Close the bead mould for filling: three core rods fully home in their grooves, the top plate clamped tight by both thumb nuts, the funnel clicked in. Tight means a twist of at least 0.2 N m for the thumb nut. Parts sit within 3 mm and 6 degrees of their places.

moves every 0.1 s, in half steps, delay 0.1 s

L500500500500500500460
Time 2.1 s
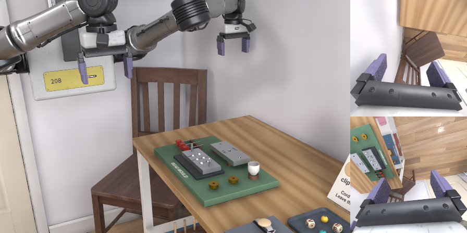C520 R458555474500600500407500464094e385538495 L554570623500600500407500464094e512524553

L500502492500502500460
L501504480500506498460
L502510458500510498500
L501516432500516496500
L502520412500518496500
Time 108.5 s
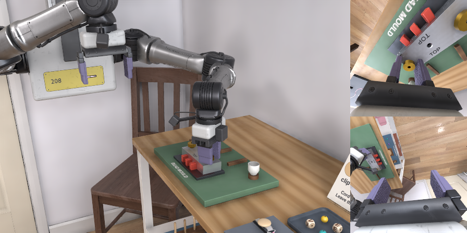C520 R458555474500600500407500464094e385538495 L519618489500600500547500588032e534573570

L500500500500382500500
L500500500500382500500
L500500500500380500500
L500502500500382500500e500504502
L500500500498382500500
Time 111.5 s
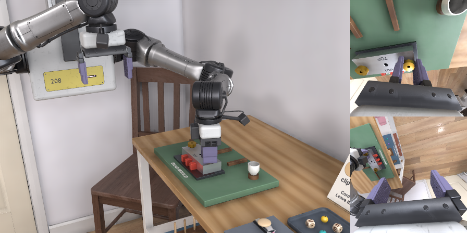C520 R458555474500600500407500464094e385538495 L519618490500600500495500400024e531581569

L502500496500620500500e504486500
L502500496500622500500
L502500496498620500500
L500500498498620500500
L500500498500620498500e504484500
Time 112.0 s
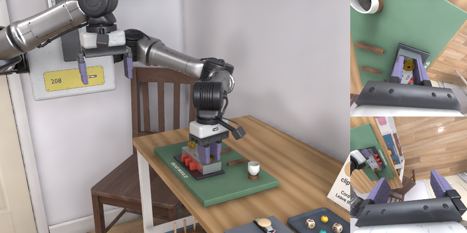C520 R458555474500600500407500464094e385538495 L519618490500600500411500455024e532578570

L500500496500620498500
L500500496500620500500
L500500498500620500500
L500500498500620500500
L500500498500620500500e502488500
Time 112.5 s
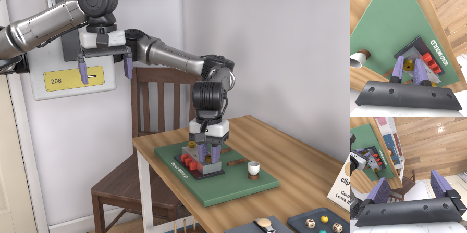C520 R458555474500600500407500464094e385538495 L519618490500600500416500555024e533576570

L500500498500618500500
L500500498500618500500
L500500498500620500500
L500500498500620500500
L500500498500618500500e502490500
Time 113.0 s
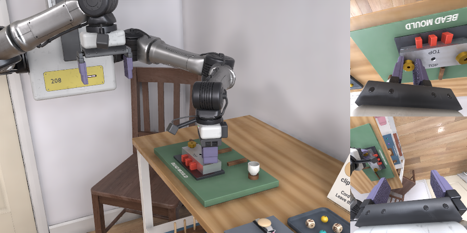C520 R458555474500600500407500464094e385538495 L519618490500600500506500600024e534573570

L500500498500618500500
L500500498500618500500
L500500498500618500500
L500500498500616500510e502488500
L500500498500596500508
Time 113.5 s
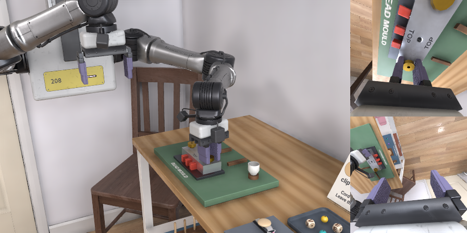C520 R458555474500600500407500464094e385538495 L519618490500600500589500545024e534572570

L500500498500570500500
L500500498500538500500
hold
L500500500500502500500
hold
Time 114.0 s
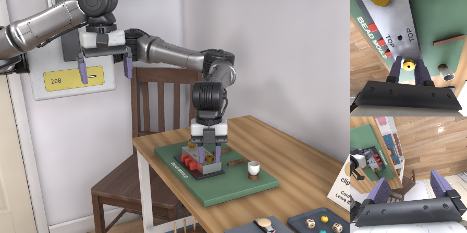C520 R458555474500600500407500464094e385538495 L519618489500600500600500493032e534570569

L500500500
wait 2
L500500500500476500500
L500500500500450500500
L500500500500418500500
L500500500500396500500
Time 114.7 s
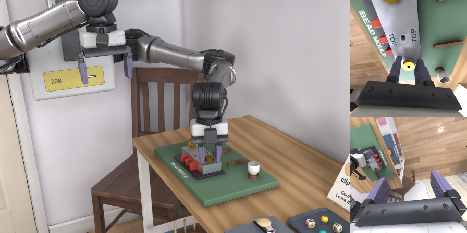C520 R458555474500600500407500464094e385538495 L519618489500600500600500509032e534571570

L500500500500384500500e500502502
L500502500500382500500
L500500500500382500500
L500500500500382500500
L500500500500380500500
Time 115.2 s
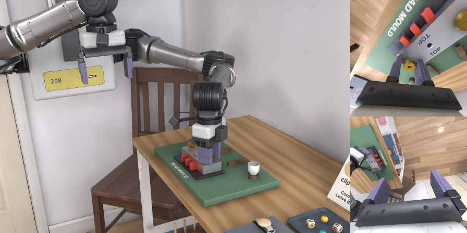C520 R458555474500600500407500464094e385538495 L519618489500600500548500588032e534572570

L500500500500382500500e500504502
L500500500500382500500
L500500500500382500500
L500500500500382500500
L500500500500382500500e498506500
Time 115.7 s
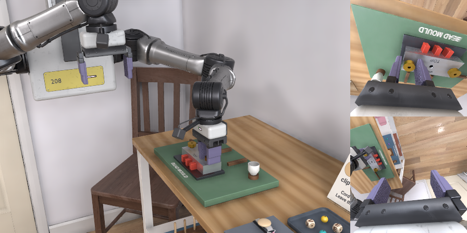C520 R458555474500600500407500464094e385538495 L519618489500600500448500585032e533575570

L500500500500382500500
L500500500500380500500
L500502500500380500500
L500500500500382500500e498506500
L500500500498382500500
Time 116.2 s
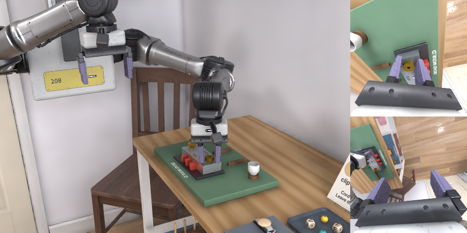C520 R458555474500600500407500464094e385538495 L519618489500600501400500497032e533577569

L500498500498382500500
L500500500500382502500
L498500500500382502500e496508496
L500502500500380500500
L502500500500382500500
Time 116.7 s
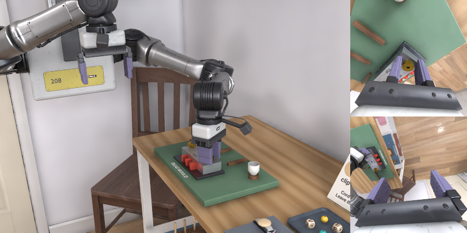C520 R458555474500600500407500464094e385538495 L519618489500600500452500412032e532580569

L500500500500382500500
L500500500500382500500e496510500
L500500500500382500500
L500500500500386500481
L500502500500404500500
